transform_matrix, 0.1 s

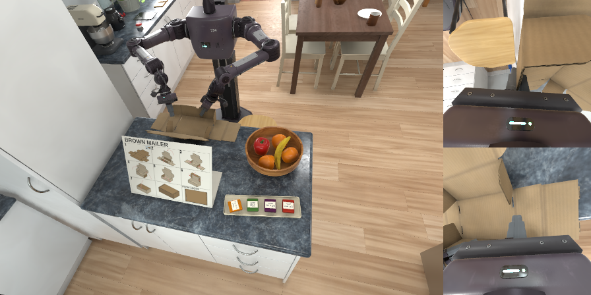R 605 -150 963, 45 21 -87, -8 -96 -27, 0. L 551 16 932, 15 -54 -83, 97 -8 23, 3. Base. Camera 1482 475 1885, -57 -23 -79, -22 97 -13
right matrix: 0.891 -0.080 0.446 0.605 -0.189 -0.960 0.206 -0.150 0.412 -0.267 -0.871 0.963; gripper: 0.000
left matrix: 0.192 0.970 0.151 0.551 0.835 -0.081 -0.544 0.016 -0.515 0.230 -0.825 0.932; gripper: 0.003
base: 0.000 0.000 0.000

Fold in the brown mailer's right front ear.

right matrix: 0.885 -0.085 0.457 0.578 -0.207 -0.952 0.224 -0.192 0.417 -0.293 -0.861 0.954
left matrix: 0.191 0.970 0.149 0.551 0.835 -0.080 -0.545 0.015 -0.516 0.229 -0.825 0.932; gripper: 0.000
